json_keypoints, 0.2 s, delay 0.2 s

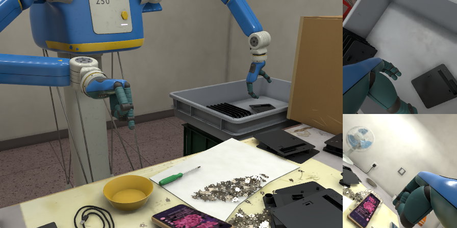R 540 -251 924, 66 -11 -75, 74 -11 67, 0, tips 21 44 80, 17 46 124, 6 43 74. L 367 619 815, 24 62 -74, 26 70 67, 80, tips 15 1 125, 21 -94 125, 4 -94 125. Base. Camera 1022 -606 1155, -67 66 -33, 70 71 0
{"right": {"points": [460.8, -238.8, 1013.6, 532.5, -250.3, 917.5, 547.2, -252.6, 930.9], "thumb": [20.8, 44.0, 80.4], "index": [17.4, 46.4, 124.1], "middle": [5.9, 43.5, 74.3]}, "left": {"points": [338.3, 543.7, 904.6, 379.9, 653.2, 848.5, 353.6, 583.8, 781.9], "thumb": [14.7, 0.8, 124.5], "index": [21.0, -94.1, 125.1], "middle": [4.3, -93.8, 125.4]}, "base": [0.0, 0.0, 0.000]}

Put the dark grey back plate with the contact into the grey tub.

{"right": {"points": [460.8, -239.3, 1013.5, 532.5, -250.5, 917.4, 547.2, -252.8, 930.7], "thumb": [21.5, 43.9, 80.5], "index": [17.0, 47.6, 125.0], "middle": [5.8, 43.6, 74.8]}, "left": {"points": [329.7, 516.7, 983.2, 375.4, 626.9, 931.7, 348.0, 560.9, 862.3], "thumb": [14.8, 0.7, 124.5], "index": [21.0, -94.3, 125.1], "middle": [4.4, -94.1, 125.4]}, "base": [0.0, 0.1, 0.000]}
